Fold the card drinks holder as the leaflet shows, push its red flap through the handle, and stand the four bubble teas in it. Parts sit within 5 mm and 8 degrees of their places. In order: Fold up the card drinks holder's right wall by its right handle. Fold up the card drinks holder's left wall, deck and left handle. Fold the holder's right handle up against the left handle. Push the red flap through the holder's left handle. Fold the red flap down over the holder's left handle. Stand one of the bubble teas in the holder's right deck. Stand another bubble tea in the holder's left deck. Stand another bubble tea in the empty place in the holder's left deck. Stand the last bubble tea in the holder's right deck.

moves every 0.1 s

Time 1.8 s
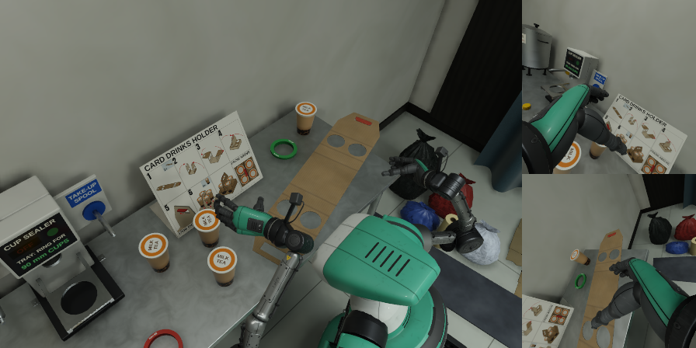C550 R608744463414537534547534582096t515488623i521606624m504606625r487607622l472604602e678793427 L486714406474543587596524517096t515512623i521394624m504394625r487393622l472396602e491752309

hold
R501497499 L501496499e500500504
R503491499500500501500e504492496 L503489499500500501500e499501512
R507481498501500502500e506485495 L504481498e501498516
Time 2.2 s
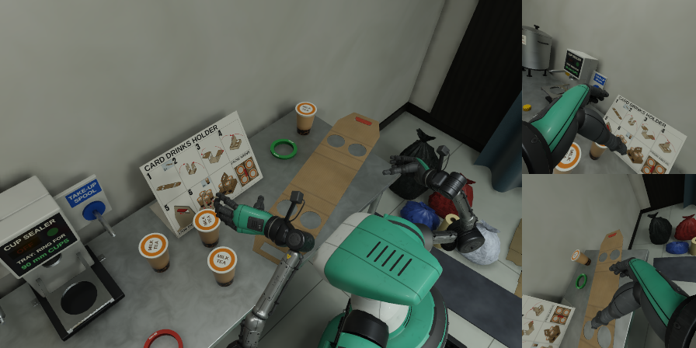C550 R608741463413536534546534582096t515488623i521606624m504606625r487607622l472604602e678792427 L486711406474543587595525517096t515512623i521394624m504394625r487393622l472396602e491752312

R513471495502500503500e508480495 L505474498501500501500e504493514
R518463491502500505500e508477497 L503472499e506490514
R519461491502500506500e508476497 L501471500e507487513
R515469493502500504500e507481497 L499478501e507489509
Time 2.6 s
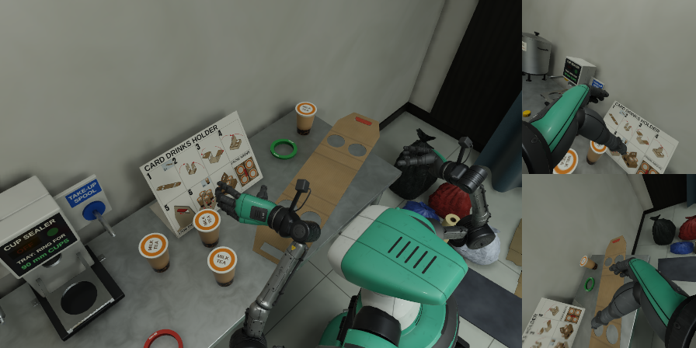C550 R616726459411529535544534583096t515488623i521606624m504606625r487607622l472604602e682782425 L488699405473542587595525517096t515512623i521394624m504394625r487393622l472396602e494747317

R513471494502500504500e506482497 L499480501e507489506
R513471494502500504500e506482497 L499479500e508487505
R514472493502500504500e506483498 L500480500e508488504
R513473494502500504500e505483498 L500480501e508488505
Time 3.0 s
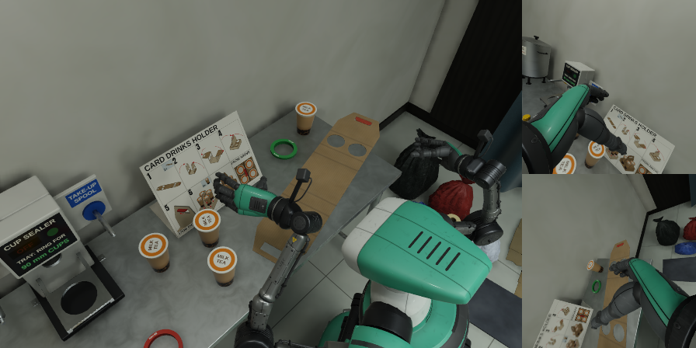C550 R621714457410523536542534584096t515488623i521606624m504606625r487607622l472604602e684774424 L488690405473542587595525517096t515512623i521394624m504394625r487393622l472396602e497742320

R512474495501500504500e505484498 L499482501e508490505
R511475495501500503500e505483497 L498483501e509491507
R512474494502500503500e505482497 L498481501e510491509
R511477494502500503500e504485497 L498484501500500499500e510494510
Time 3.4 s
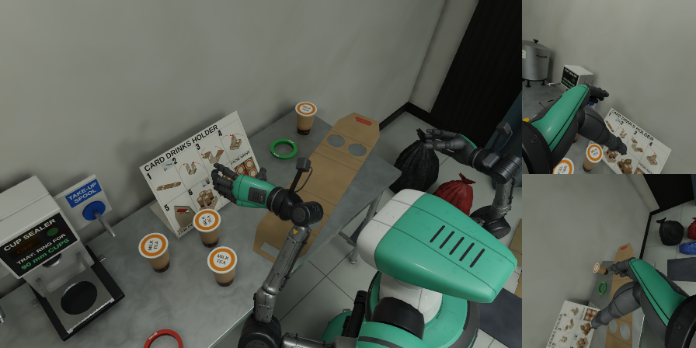C550 R626703454409517537540534585096t515488623i521606624m504606625r487607622l472604602e686767423 L487682406473542587595525517096t515512623i521394624m504394625r487393622l472396602e501738323

R508484496e502490498 L497491501e510500511
L496499502e508507512
R500498500 Le504507509
hold
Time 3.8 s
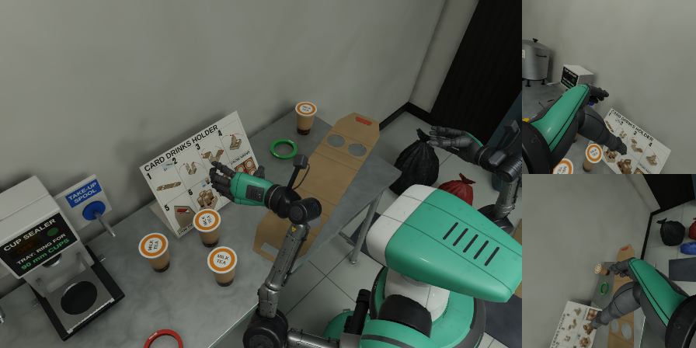C550 R627701454408517537540534585096t515488623i521606624m504606625r487607622l472604602e687765422 L486682406474542587595524517096t515512623i521394624m504394625r487393622l472396602e504740327

L500498500500500500500
L501497499
hold
B496498497
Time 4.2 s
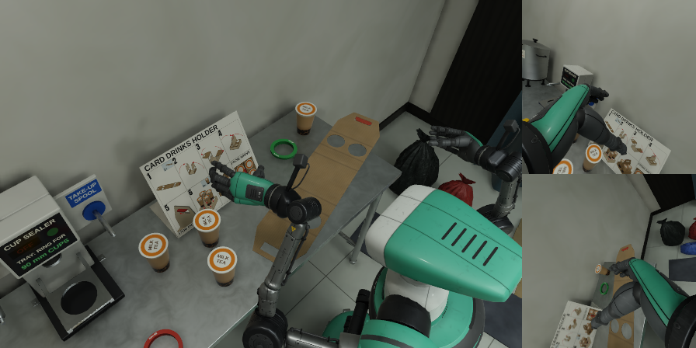C550 R627700454408517537540534585096t515488623i521606624m504606625r487607622l472604602e687764422 L486682406474542587596524517096t515512623i521394624m504394625r487393622l472396602e504739327

B490494493
B483490488
R505500501500500501500 B477486483
B470483478
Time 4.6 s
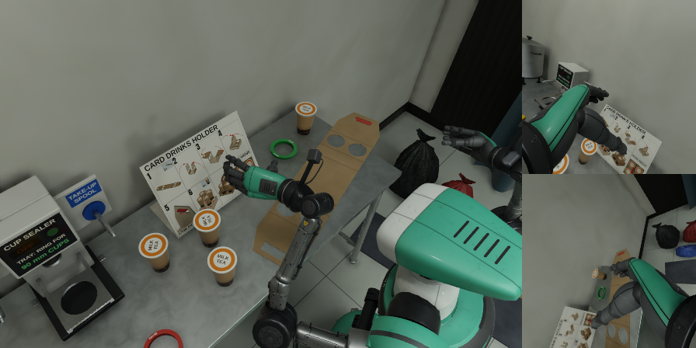C550 R640700454410516540544534583096t515488623i521606624m504606625r487607622l472604602e696764420 L497682412477543588596524513096t515512623i521394624m504394625r487393622l472396602e510739331

B464479474
B460477471
B456475468
B452473465
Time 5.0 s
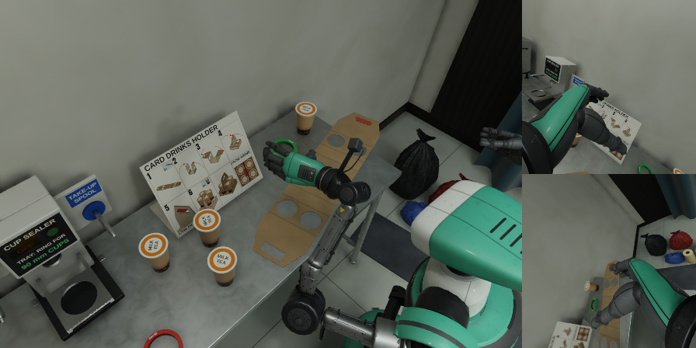C550 R669700453414516548551535579096t515488623i521606624m504606625r487607622l472604602e721765415 L523682423485543589597524505096t515512623i521394624m504394625r487393622l472396602e528739341

B450472463
B449471463
B449471463
B449471463
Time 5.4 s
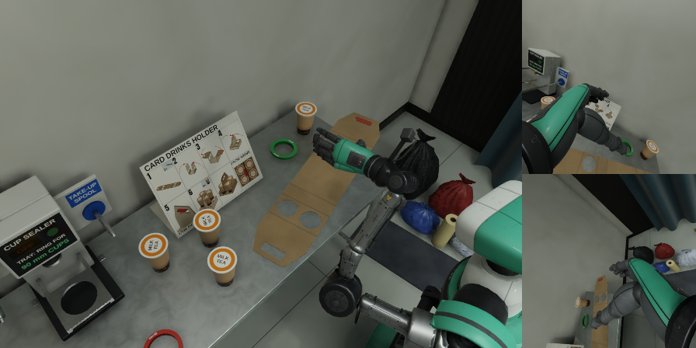C550 R705700447420516557559535573096t515488623i521606624m504606625r487607622l472604602e752765404 L556681434495543590597524494096t515512623i521394624m504394625r487393622l472396602e552739352

B451473464
B454474467
B459476470
B463479473
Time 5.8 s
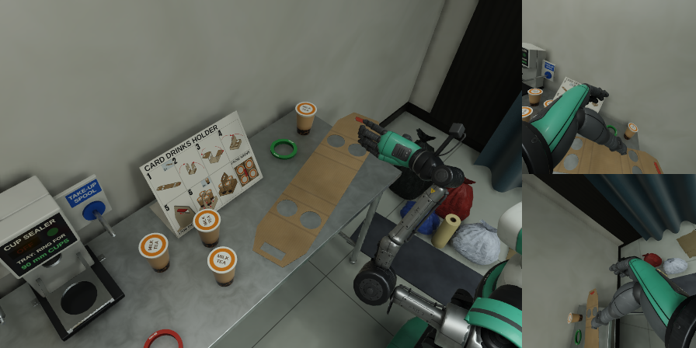C550 R735700439425516564565535567096t515488623i521606624m504606625r487607622l472604602e778765391 L586681440503542590596525485096t515512623i521394624m504394625r487393622l472396602e575739359

B469482477
B475485481
B482489486
B488493491
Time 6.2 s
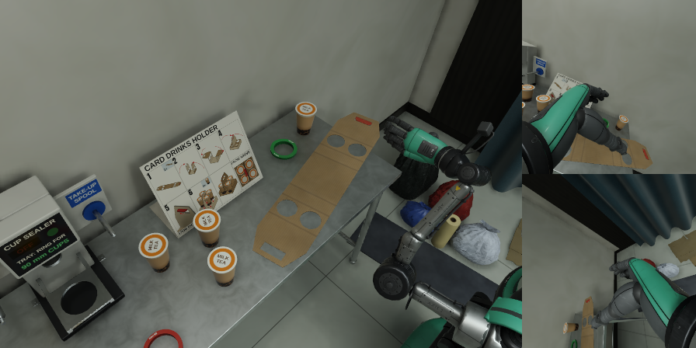C550 R751700434429516568569535564096t515488623i521606624m504606625r487607622l472604602e793765383 L602681442508542590595525480096t515512623i521394624m504394625r487393622l472396602e588739362

hold
hold
hold
hold
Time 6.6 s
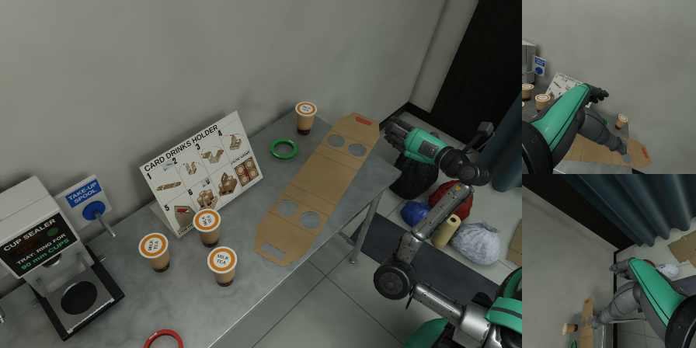C550 R751700434429516568569534564096t515488623i521606624m504606625r487607622l472604602e795765382 L602682443508543590595524480096t515512623i521394624m504394625r487393622l472396602e589739363

hold
hold
hold
R498499500500499498500
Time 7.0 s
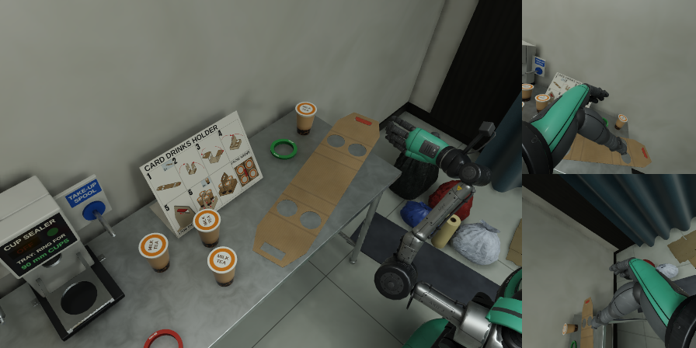C550 R752700434429516568569534564096t515488623i521606624m504606625r487607622l472604602e795764382 L603681442508542590595524480096t515512623i521394624m504394625r487393622l472396602e590739363

R496497501501499496500
R494494501502498494500
R491492501502497491500
R488491501502495488500
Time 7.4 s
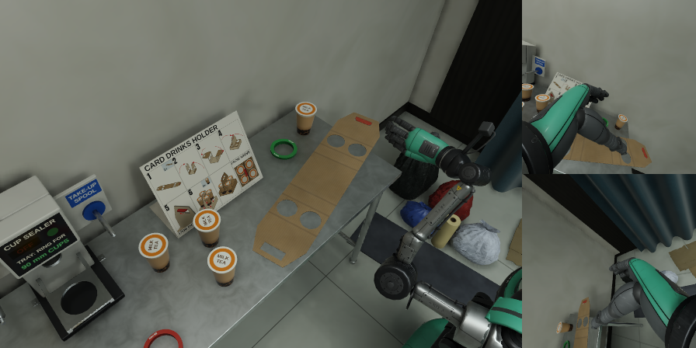C550 R748698434428523566570525567096t515488623i521606624m504606625r487607622l472604602e797761383 L603681442508542590595524480096t515512623i521394624m504394625r487393622l472396602e590739363

R485490502503494485500
R482489503504493483500e508476507
R478488504504492481500e508472509
R475488504505490479500e507470513
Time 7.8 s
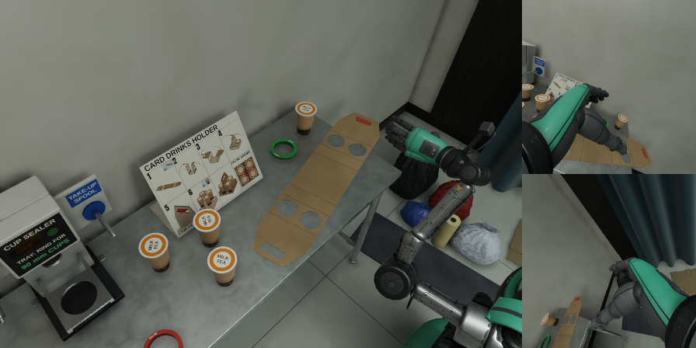C550 R740694435430538560566504575096t515488623i521606624m504606625r487607622l472604602e800750386 L603681442508542590595524480096t515512623i521394624m504394625r487393622l472396602e590739362

R471490504505487477500
R468490505505486476500
R466492505505484476500
R464494505505482475500
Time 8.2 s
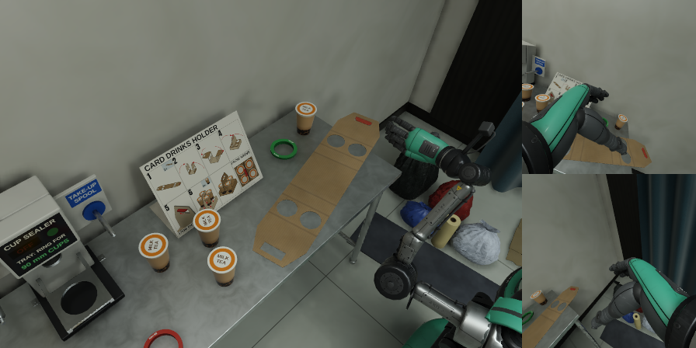C550 R727691437435559548545479587096t515488623i521606624m504606625r487607622l472604602e802736395 L603681442508542590595524480096t515512623i521394624m504394625r487393622l472396602e590739363

R461497504505480475500e496468532
R460500504506479475500e492471536
R460503504505477477500e489475538
R460505505505475478500e486479540
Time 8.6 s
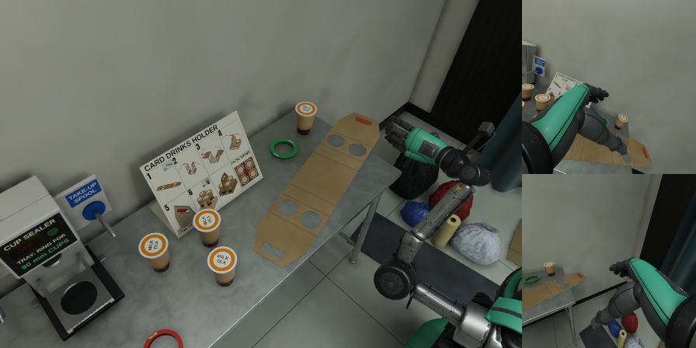C550 R711693438447577534505463593096t515488623i521606624m504606625r487607622l472604602e799723409 L602681442508543590595524480096t515512623i521394624m504394625r487393622l472396602e590739363

R461507504505474480500e483484542
R463509504504474482500e480490543
R465511505503473484500e478497543
R468512506503473486500e477504542
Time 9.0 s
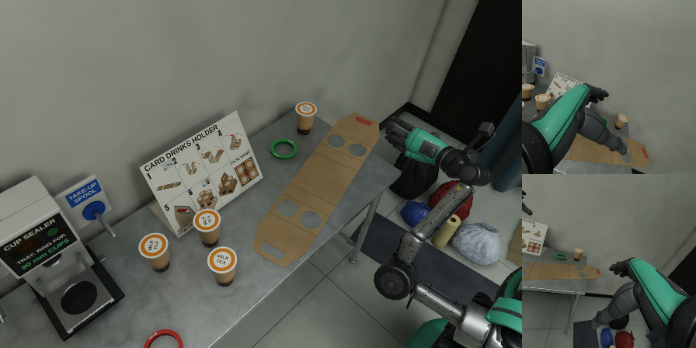C550 R697697440458589520460462584096t515488623i521606624m504606625r487607622l472604602e792718426 L602681442508542590595524480096t515512623i521394624m504394625r487393622l472396602e590739363

R471514507502474489500e477511540
R474515508501474492500e477518537
R478516510501476495500e479525532
R481517513501478498500
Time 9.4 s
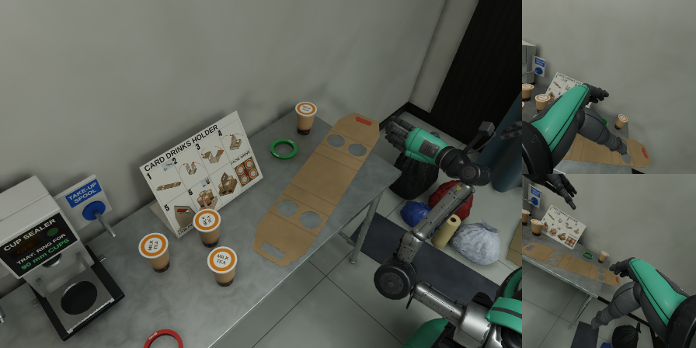C550 R687703443463592508430466563096t515488623i521606624m504606625r487607622l472604602e783724441 L602681442508542590595524480096t515512623i521394624m504394625r487393622l472396602e590739363

R485518515500480500500e483534522 Le500501500
R488519518499482501500e485537516
R492521521499485502500e489537509
R495522522500488503500e492538504
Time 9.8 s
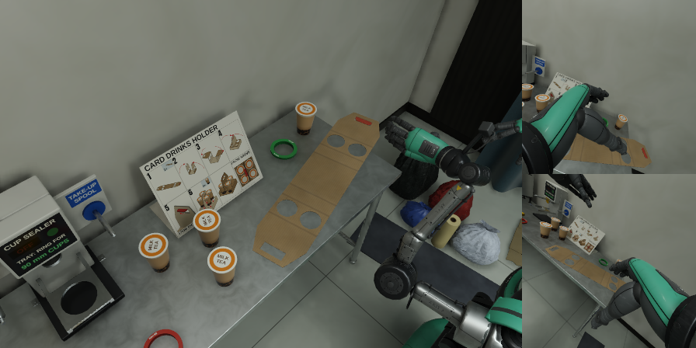C550 R683712451460592497417465544096t515488623i521606624m504606625r487607622l472604602e776739448 L602681442508542590595524480096t515512623i521394624m504394625r487393622l472396602e590739363

R498525523500490504500e495538498
R501525524499493504500e498537494
R504526524499495504500e500534490
R507526523500497504500e502531487
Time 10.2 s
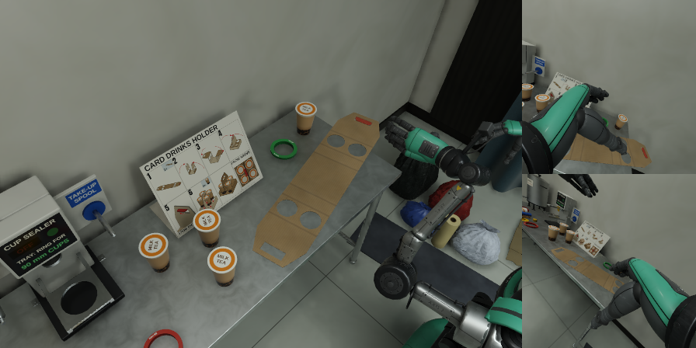C550 R683722461455589492416460536096t515488623i521606624m504606625r487607622l472604602e775754446 L602681442508543590595524480096t515512623i521394624m504394625r487393622l472396602e590739363

R509527522500498503500e504528484
R511527521500500502500e505524483
R512526519500501502500e506521482
R512525516e506518482
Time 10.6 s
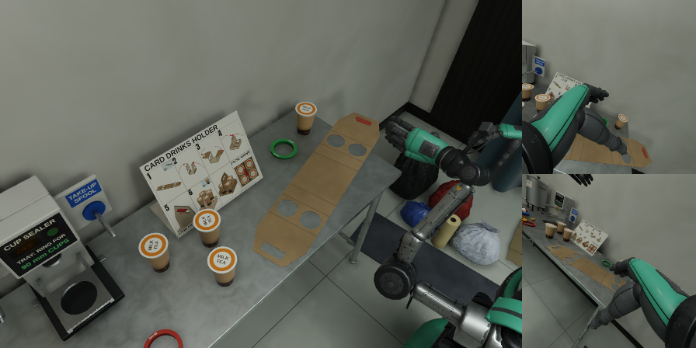C550 R688734470451587492417457536096t515488623i521606624m504606625r487607622l472604602e777765439 L602681442508543590595524480096t515512623i521394624m504394625r487393622l472396602e590739363

R512522514500502501500e506514483
R512519512e506511485
R511517510501502500500e505509487
R509513508501502500500e504506489
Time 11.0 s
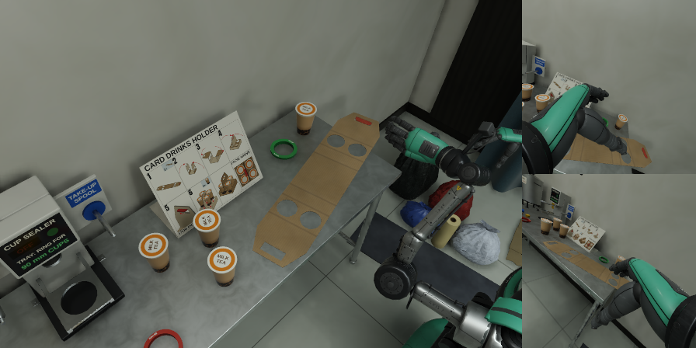C550 R693741475450586494419456538096t515488623i521606624m504606625r487607622l472604602e779771432 L602681442508543590595524480096t515512623i521394624m504394625r487393622l472396602e590739363

R507509505
R505506503
hold
hold
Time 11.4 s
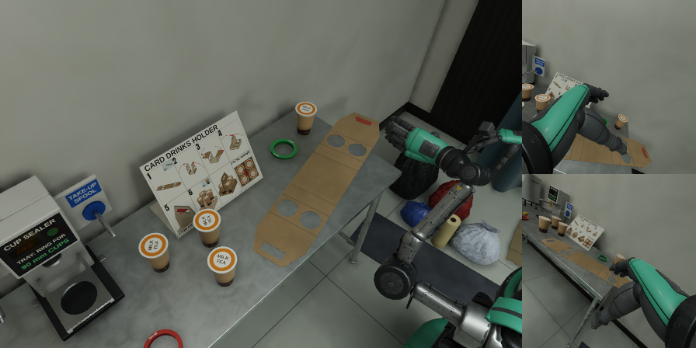C550 R694744476450586494419456539096t515488623i521606624m504606625r487607622l472604602e780772430 L602681442508542590595524480096t515512623i521394624m504394625r487393622l472396602e590739363

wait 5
Lt501500500i500499500
Lt520488503i501493497m500496500r500499500
Lt550458495i502483492m500486497r499491497l499498499
R500499500 Lt559428477i504468479m500466488r498484494l495492495
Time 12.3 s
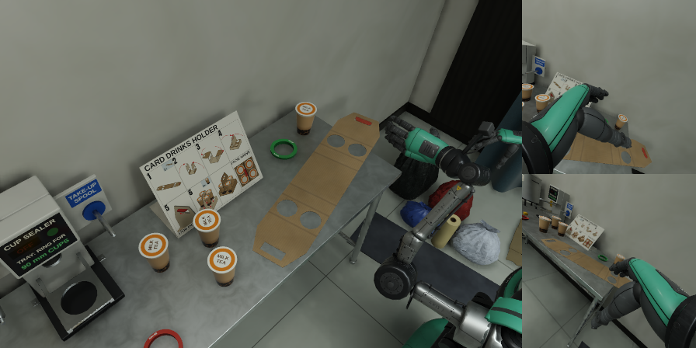C550 R694744476450586494419456539096t515488623i521606624m504606625r487607622l472604602e780772430 L602681442508542590595524480096t537500625i522389622m504389625r487391621l472395602e590739363

Lt535411458i505470478m500466485r496470483l491486489
Lt495421455m500471482l490485486
Lt478451471i502491491r497485488l493490490
Li501495494m501491492r499494494
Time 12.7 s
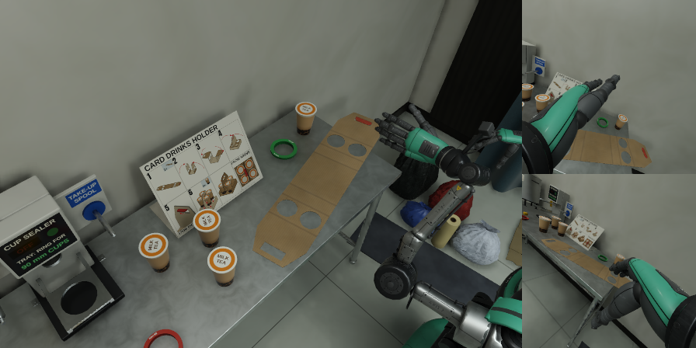C550 R694743476450586494419456539096t515488623i521606624m504606625r487607622l472604602e780772430 L602681442508542590595524480032t566404579i526362603m504351606r483362605l462381590e590739363

Lt491493496m501496496r499495494l498497496
R501502502501500501500t500503501i500497501m500497500r500497500l500498501 L498504503498500501500t495498499i500496496r499495494l499498497
R505509510503498506500t500508501i500492501m500491500r500491500l500494503 L492521517492502504500t497499500m500498497l499498497
R509517518506496512500t500512501i500489501m500488500r500488500l500492504 L486538530486504506500i500499499m500497497r500498498
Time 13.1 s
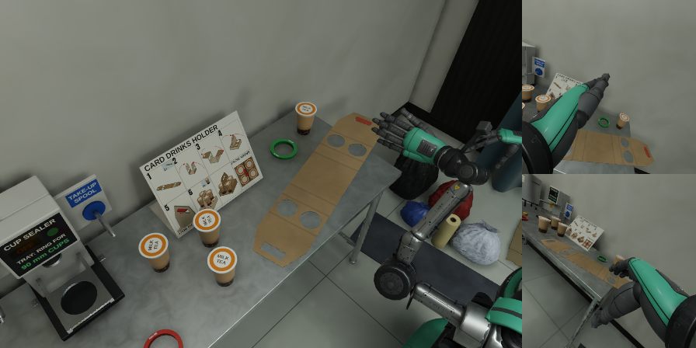C550 R695745477447585495420452537096t515491624i521602625m504603625r488603622l472602604e779774429 L601685445508547588594526478027t555396575i526359601m505349605r482356598l460380589e590740362

R510522523508496515500t500511500i500488500m500488500r500488500 L483548536483505508500i500499499
R508525523508498515500t500511500i500489500m500488500r500488500l500496502 L484550534482506508500i500499499
R506527520509499515500t500512500i500489500m500488500r500488500l501493503 L485552530483507508500m500499498e499508497
R505528518509500515500t500514500i500488500m500488500r500488500l501488503 L486553527483507508500m500500499e499508497
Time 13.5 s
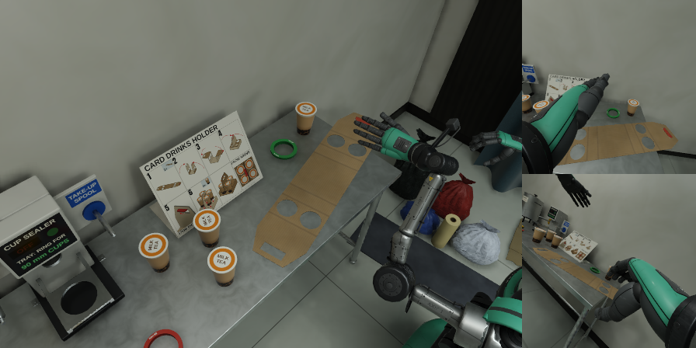C550 R698754487430571503432432527066t515506624i521587626m504587625r488587622l472595607e772788420 L595707459508568572588528463030t555397575i526358599m505346601r482355597l460380588e590744362

R502530517510502514500t500512500i500489500m500488500r500489500l501484502 L486555525484507508500i500499499m500501501e501509499
R500533517510504514500t500505500i500498500m500499500r500495500l500490500 L487557523484507507500e502510500
R496536515509505514500t501518497i500491499m500495499r500496500l500494500 L489558520484508507500i500499499e502510500
R494538513509506513500t500501500i500497500m500497500l499500500 L490559518485508507500i500499499e503510501
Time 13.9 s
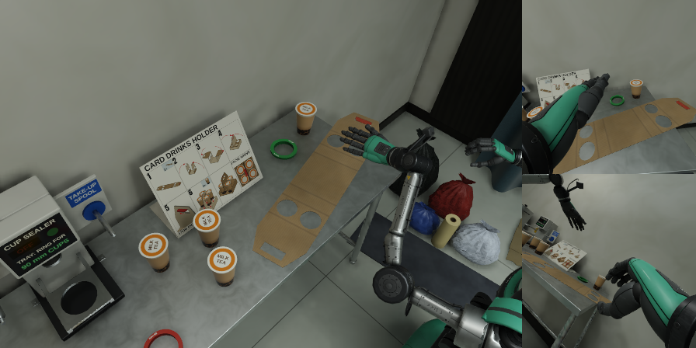C550 R698767495417554515449416520045t515518624i521578625m504579625r488578622l473580609e760799412 L589731468507585553580527447030t555397575i527357598m505347602r482355598l460379588e590748362

R490539511509507512500t500507499i500494499m500495499l500498500 L491559515485509507500
R486540508509509511500t499494501i500501500m500499500e466516478 L492561512485509507500i500499499
R481541505508510511500l500499500e476511477 L493562509486509507500
R479540503507510510500t500496501e486507479 L494562507486510506500
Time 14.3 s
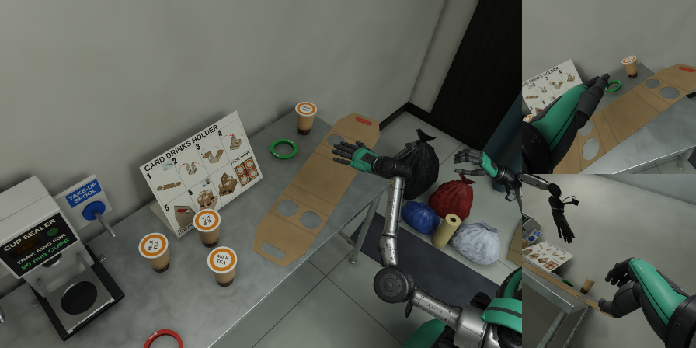C550 R692783499412535532467406514039t515520624i521574625m504575625r488576622l473578609e746805403 L586758472503594533570521431030t555397575i527356597m505347602r482355598l460379588e592752363

R477539500505511508500e488505481 L496561504486511506500
R475538498504511506500e485505482 L497562502486511506500
R472536495504511505500e483504483 L497562499487511506500
R472531494503510504500e484503486 L498556497488510505500
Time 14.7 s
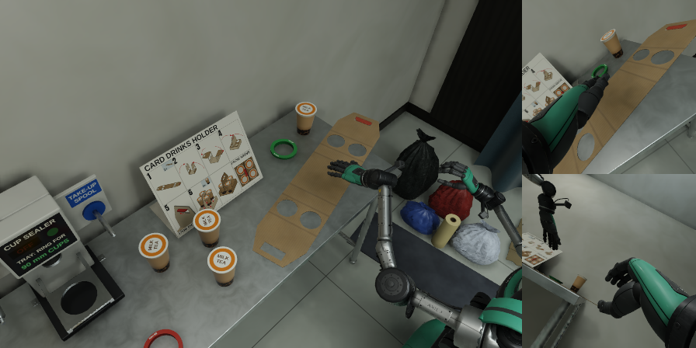C550 R682799500415524548479403512042t515518625i521575625m504575625r488576622l472578609e740807396 L584784473499599512556511418030t555397575i527356597m505347602r482355598l460379588e595757364

R483518496502506502500e490502492 L500534498493506503500
Re497501498 L500511499
R500499500
Ll500498497
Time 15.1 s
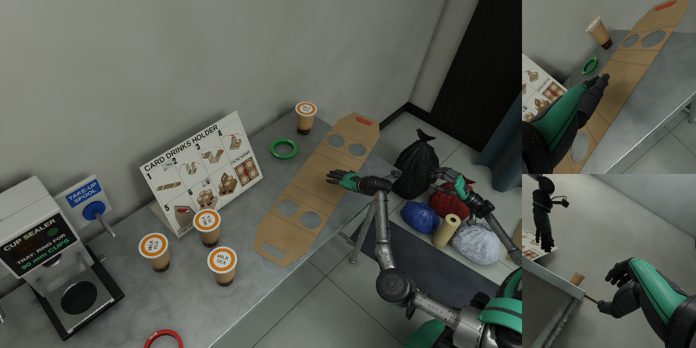C550 R677804499418521553482402511042t515518625i521575625m504575625r488576622l472578609e738808394 L584793472496600506551507414030t555397575i527356597m505347602r482355598l460379588e596759364

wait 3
L500499500
hold
hold
L500511501
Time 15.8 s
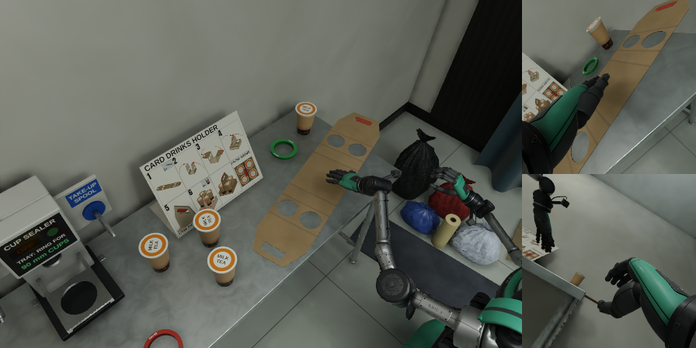C550 R677804499418521553482402511042t515518625i521575625m504575625r488576622l472578609e738808394 L584793472497600506551507414030t555397575i527356597m505347602r482355598l461379588e596759364

L500522503
L500529504
L501528505
L501529504500499500500
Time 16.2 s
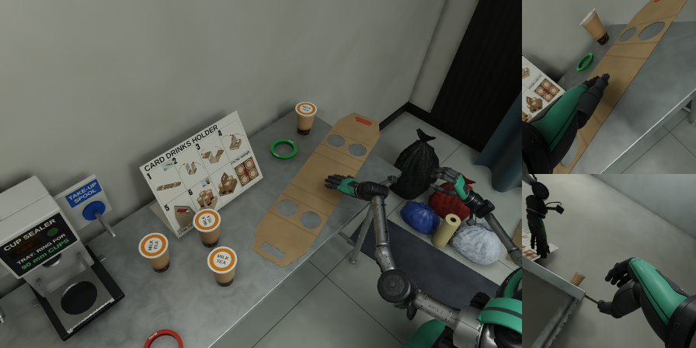C550 R677804499418521553482402511042t515518625i521575625m504575625r488576622l472578609e738808394 L584804473497600506551507414030t555397575i527356597m505347602r482355598l461379588e598763365

L500527504
L501526502
L501522501
L500513500
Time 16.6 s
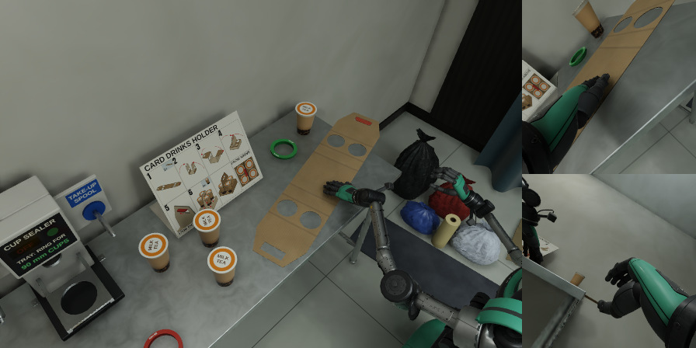C550 R677803499418521553482402511042t515518625i521575625m504575625r488576622l472578609e738808394 L584814475496600506552507415031t555397575i527356597m504345600r482355598l461379588e601766366

Lm500501501
Li500503503m500502503
L499504499i500503503m500503504
R500500500 L500503497i500502502m500505505
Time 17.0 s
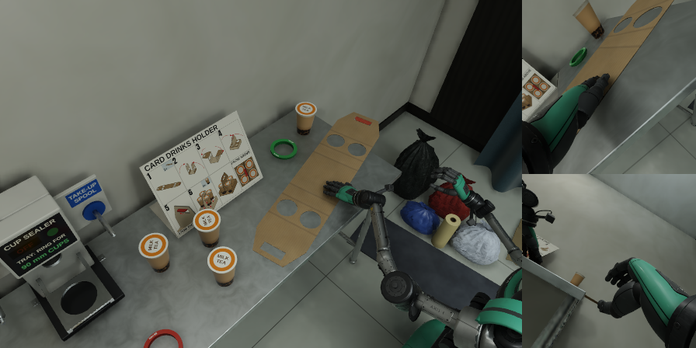C550 R677803499418521553482402511042t515518625i521575625m504575625r488576622l472578609e738808394 L584815475495600508552509415032t555397575i527356597m504343598r482354597l461379588e602767365

L502503486498503499500i500500499m500505506
L505504474498505499500m500505506e483507475
L507503467498506499500m500505506e480508468
L507503466498506498500i500501501r500502502
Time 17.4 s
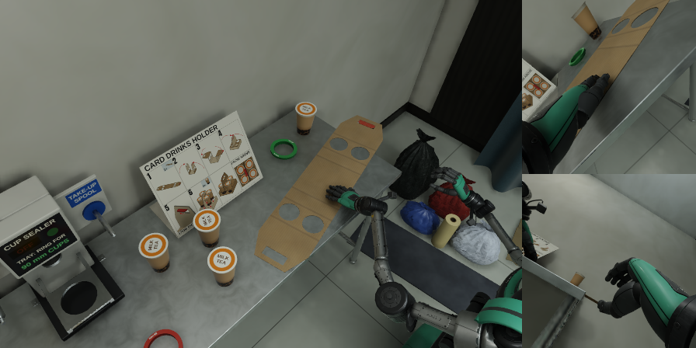C550 R677803499418521553482402511042t515518625i521575625m504575625r488576622l472578609e738808394 L586815467495600508546510412032t555397575i527356596m504344598r483355597l461379588e596770356

L508503466497506498500m500506507
L508503467497506499500m500507508
L508504466497507499500i500501501m500508509
L507504466498507498500i500501502m500508509
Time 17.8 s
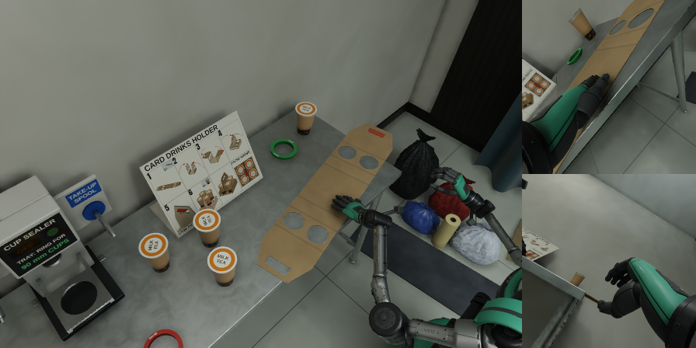C550 R677804499418521553482402511042t515518625i521575625m504575625r488576622l472578609e738808394 L589815454496600509538510408031t555397575i527356596m504344599r483355597l461379588e590773343

L507504466498506498500m500509509
L508504466497506499500m500509510
L508504466497507499500m501509510r499501502
L508504468497506498500m501509510e491494472
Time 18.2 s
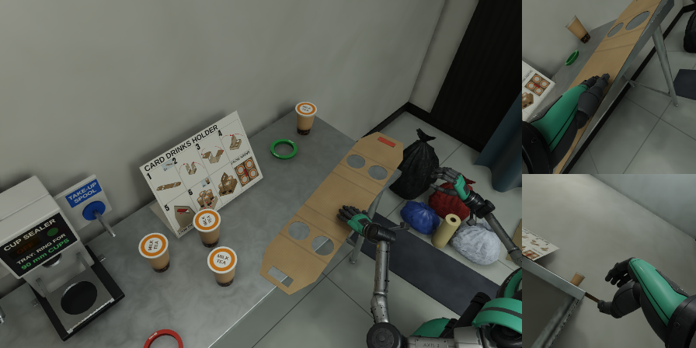C550 R677804499418521553482402511042t515518625i521575625m504575625r488576622l472578609e738808394 L592814440496599510529510405031t555397575i527357597m504345600r482356598l461379587e586774329

L505504479497504498500m501510510r499501501e494494483
L502504490i500501500r499500500
Li500500499m501510510r500500499
Li500499499m501510510r501500500
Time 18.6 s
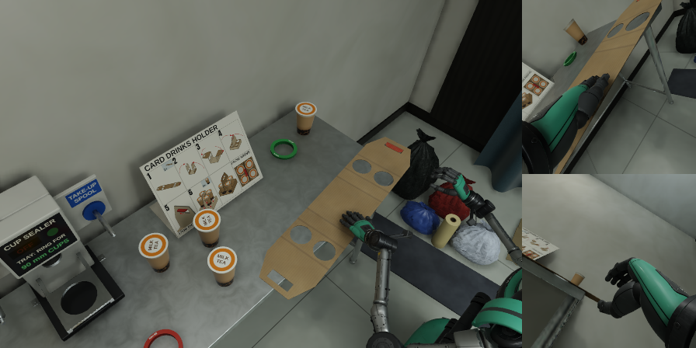C550 R677803499418521553482402511042t515518625i521575625m504575625r488576622l472578609e738808394 L593814435497599510526510404030t555397575i527357597m504346600r482355598l460379587e585772324

R497500503
R486502516500498500500 Lm501511511
R473503530500496500500 Lr500500499
R467504536500495500500 Lm501511511
